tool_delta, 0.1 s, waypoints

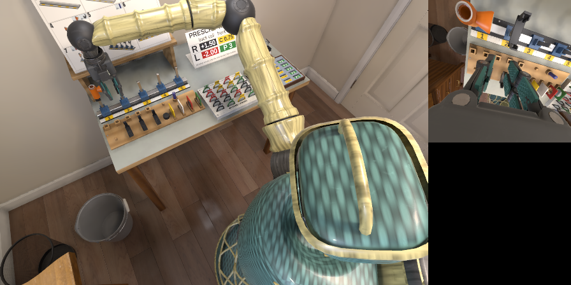R -397 653 627, 0 100 0, 87 0 49, 30. Base. Camera 817, -1 86 51, 100 1 0

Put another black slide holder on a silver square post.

R441488534500500500500 B501500500
